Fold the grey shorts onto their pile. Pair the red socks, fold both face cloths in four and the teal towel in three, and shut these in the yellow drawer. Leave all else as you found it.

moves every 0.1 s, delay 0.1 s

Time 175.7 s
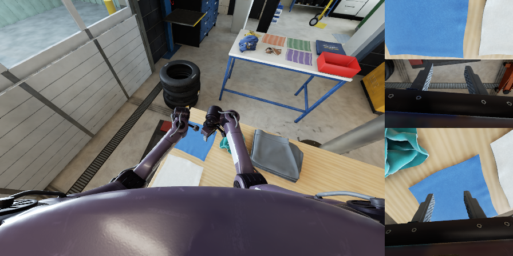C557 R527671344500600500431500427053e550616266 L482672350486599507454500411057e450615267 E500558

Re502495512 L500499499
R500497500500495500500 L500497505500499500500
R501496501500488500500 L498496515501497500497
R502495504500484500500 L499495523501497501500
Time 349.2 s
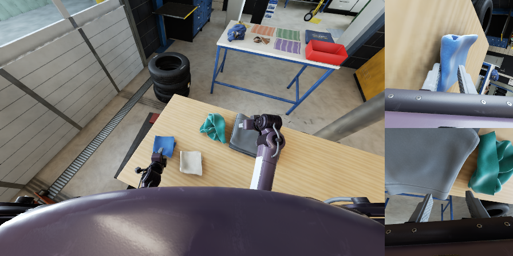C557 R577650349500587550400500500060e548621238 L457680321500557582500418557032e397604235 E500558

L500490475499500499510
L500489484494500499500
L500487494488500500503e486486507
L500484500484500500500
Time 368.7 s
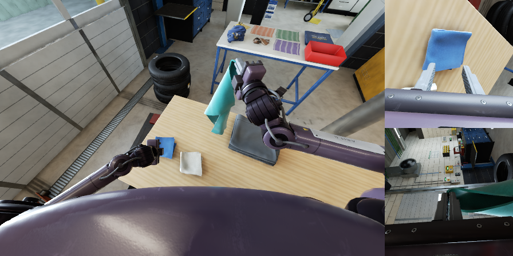C557 R542563361488497599499600503003e624565266 L457661320500587550500450587049e391597233 E500558

R500477499e500480500 L500478499e503483499
R499479499e500481500 L500480499e502482500
R499481499e499481501 L500481499e501482501
R500483499e499483501 L500483499e501481502
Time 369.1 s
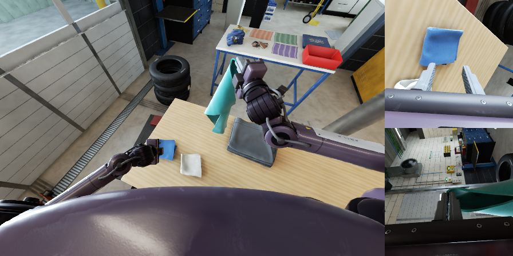C557 R542562361488497599500600503003e625565266 L457660320500587550500450587049e391597232 E500558

R500489498e499487501 L500490499e500484503
Re499495501 Le500493502
hold
hold
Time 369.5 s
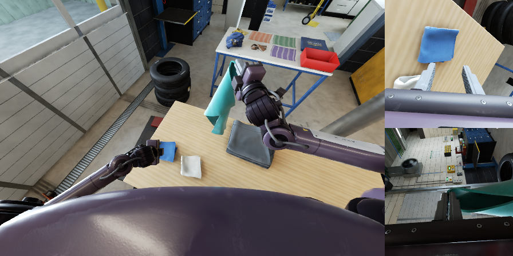C557 R542564361488497599500600503003e624567266 L457662320500587550500450587049e391598233 E500558

hold
hold
R499498499500500503500 L501498499500499497500
R498497499499500506500 L502497499499498493503
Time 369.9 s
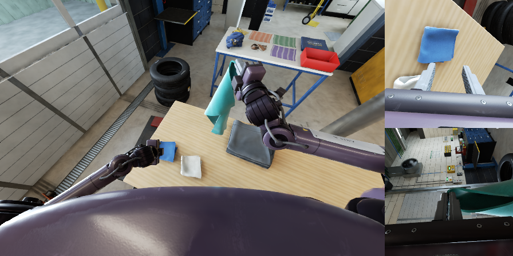C557 R542563361488497599499600503003e624567266 L457661320501587550499450587049e391598232 E500558

R497497499498500509500 L502495498498496489500
R496497499498500512500 L502494498498495486500
R496497499498500514500 L503494499498495485500
R496497500497500514500 L503493500498495484500
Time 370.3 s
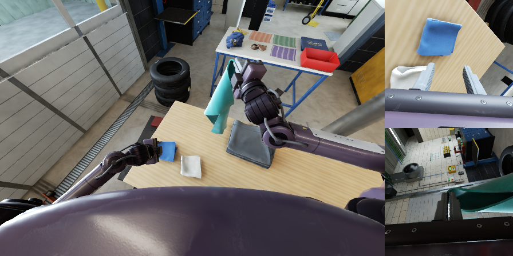C557 R540562361488498599483599500003e623568267 L458659320513587548485454587052e396602225 E500558

R496496500497500513500 L503493500498495484500
R496496499497500513500 L504493499498495485500
R495497499497500513500 L504492499498494485500
R495496499497499513500 L504492499498494485500
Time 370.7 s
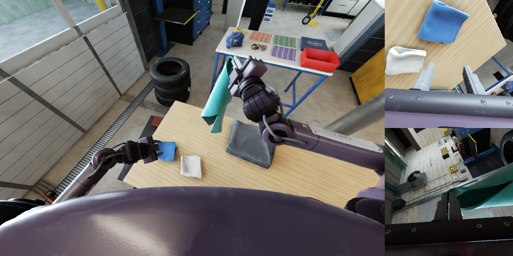C557 R539561362489500599464593496002e622569268 L460656320530583547468462587052e398602220 E500558

R496496499497500514500 L504492500498495485500
R496497499497500514500 L504492500498495484503
R496497500498500513500 L503492500498495484500
R496496500498500513500 L504492501498495485500
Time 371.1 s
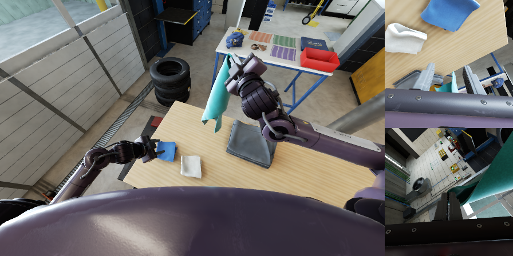C557 R537560362488502599445583491002e622570269 L462653321545575548453475584052e399602217 E500558

R495496499497500513500e498501502 L504491501498495485500
R495496499497500513500 L504491500498495485500
R496496499497500513500 L504491500498495485500
R496497500497499514500 L504491500499495485500
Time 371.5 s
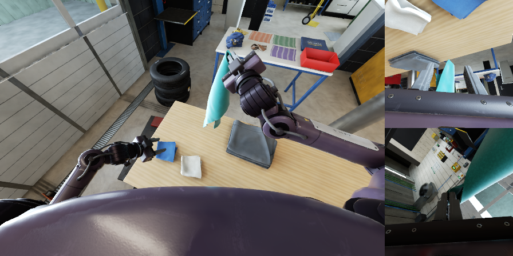C557 R535559363488504599430570488002e621572270 L463650321558565549442490581055e402603214 E500558

R495496500497499515500 L504490501501495487500
R495496499497500515500 L504490501503495490500
R495496499497500515500 L504491501505496492500
R495496499497500516500 L506491501507496493503
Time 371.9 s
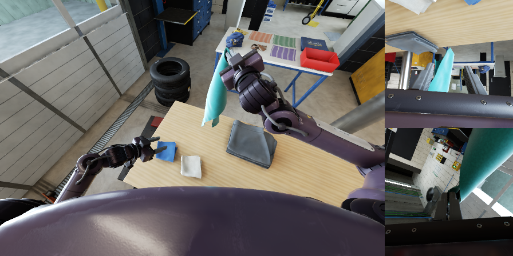C557 R533557363486506599416552485002e619576270 L465645322565553555435500576055e406604209 E500558

R496496499497500516500 L507491500507496494500
R496496500497500516500 L508490499507496494500e518504487
R495496500497500516500 L509490499507496493500
R495495500497500516500e490514503 L509490499507496493500
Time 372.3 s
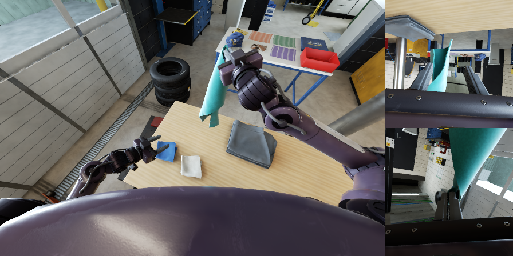C557 R531556364484507598405526483002e615582271 L469641323566538565430499571058e414605203 E500558

R495495500497500516500e489515502 L510490499507496494500
R494496500496500517500e486517502 L511490499507496493500
R494496499496500517500e485518502 L512489498507496493500
R495495499497500516500 L512490497507496494503
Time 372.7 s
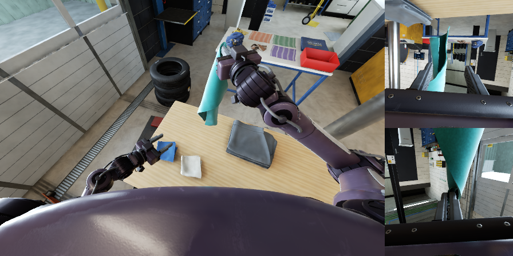C557 R528554364482509598402504482002e609589272 L473637323565526571426499567058e421606198 E500558

R495495500497500516500 L512490497507496493500
R495495500497500515500 L511490498506496493500
R496496500498500512500 L509492498505497495500
R497497499499500509500 L507494498504497497503
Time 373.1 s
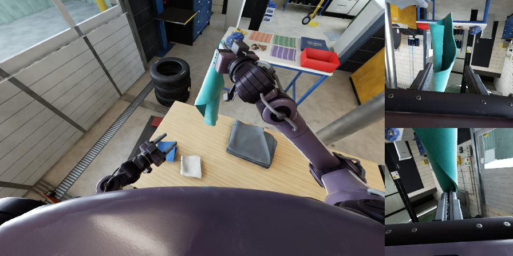C557 R526552365480509598404480482002e602596272 L478633322562513577422500563061e428606195 E500558

R498498499499500505500 L504497499502498498500
L501498499501500499500
hold
hold
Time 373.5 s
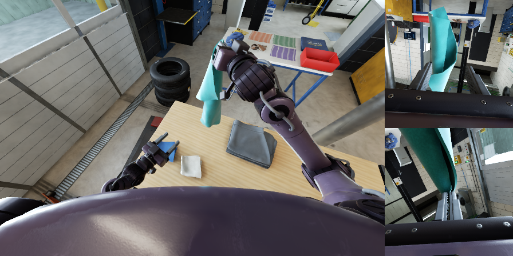C557 R526552365479509597405474482002e601597272 L479632322561509579421500561061e429606194 E500558

hold
hold
hold
hold
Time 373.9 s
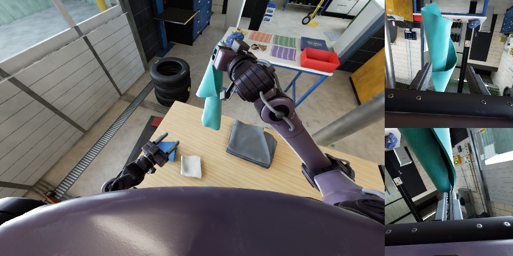C557 R526552365479509597405474482002e601597272 L479632322561509579421500561061e429606194 E500558

R499499498
hold
R499498498
hold
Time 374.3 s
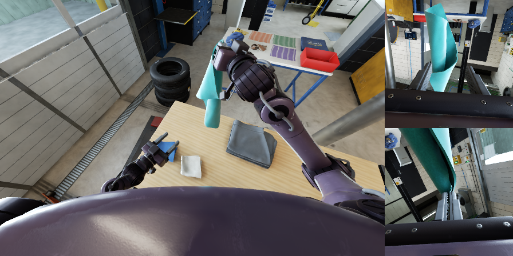C557 R525552365480509597405474482002e601597272 L479632322561509579421500562061e429606194 E500558

R500499498
hold
hold
hold
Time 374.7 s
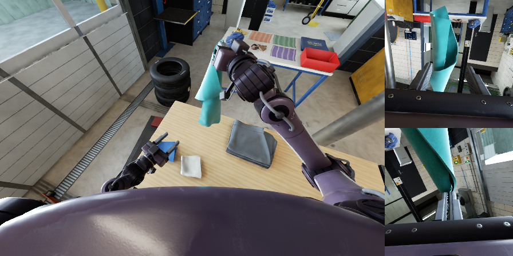C557 R525552365479509597405474482002e601597272 L479632322561509579421500562061e429606194 E500558

hold
hold
hold
hold
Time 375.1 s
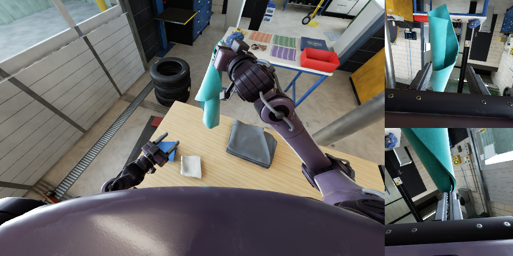C557 R525552365479509597405474482002e601597272 L479632322561509579421500562061e429606194 E500558

hold
hold
hold
hold
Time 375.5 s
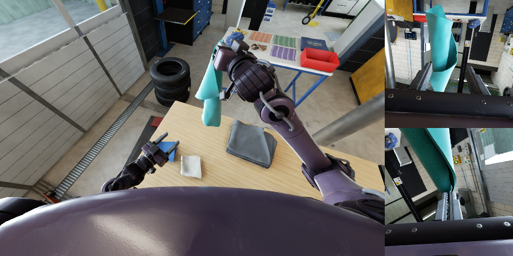C557 R525552365480509597405474482002e601597272 L479632322561509579421500562061e429606194 E500558

hold
hold
hold
hold
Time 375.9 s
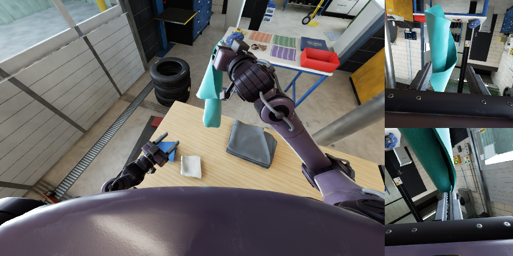C557 R525552365480509597405474482002e601597272 L479632322561509579421500562061e429606194 E500558

hold
hold
hold
hold
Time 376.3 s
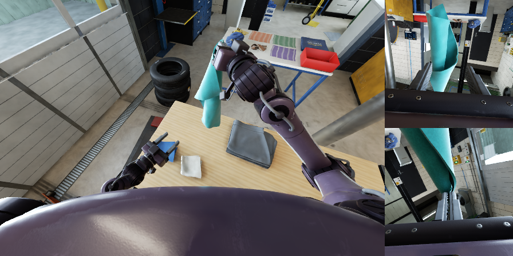C557 R525552365480509597405474482002e601597272 L479632322561509579421500561061e429606194 E500558

hold
hold
hold
hold
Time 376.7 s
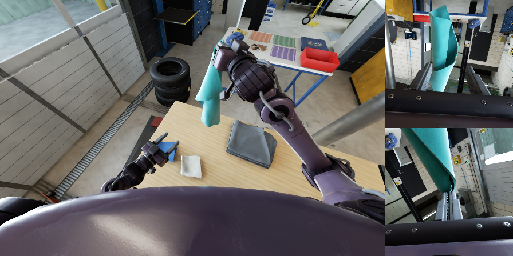C557 R525552365479509597405474482002e601597272 L479632322561509579421500561061e429606194 E500558

hold
hold
hold
hold
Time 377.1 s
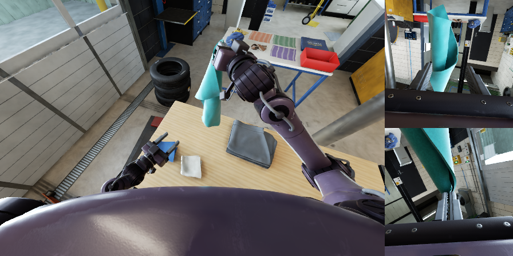C557 R525552365479509597405474482002e601597272 L479632322561509579421500561061e429606194 E500558

hold
hold
hold
hold
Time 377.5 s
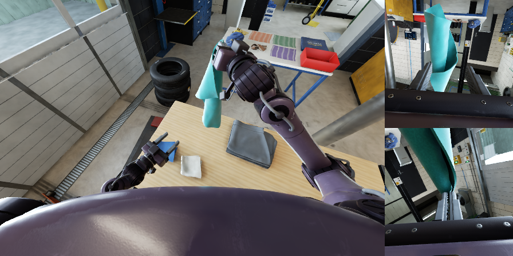C557 R525552365480509597405474482002e601597272 L479632322561509579421500561061e429606194 E500558

hold
hold
hold
hold
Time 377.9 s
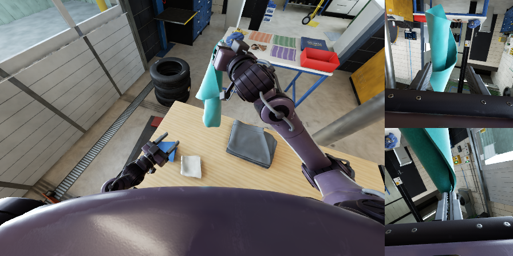C557 R525552365480509597405474482002e601597272 L479632322561509579421500561061e429606194 E500558

hold
hold
hold
hold
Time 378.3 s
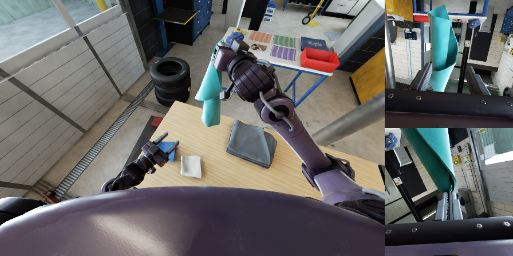C557 R525552365480509597405474482002e601597272 L479632322561509579421500561061e429606194 E500558

hold
hold
hold
hold
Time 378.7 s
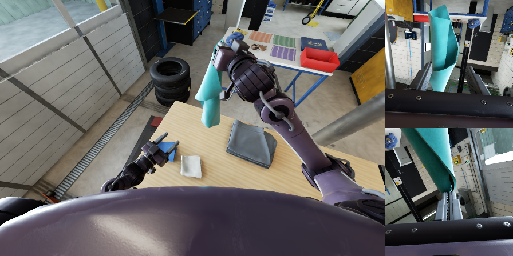C557 R525552365480509597405474482002e601597272 L479632322561509579421500561061e429606194 E500558

hold
hold
hold
hold
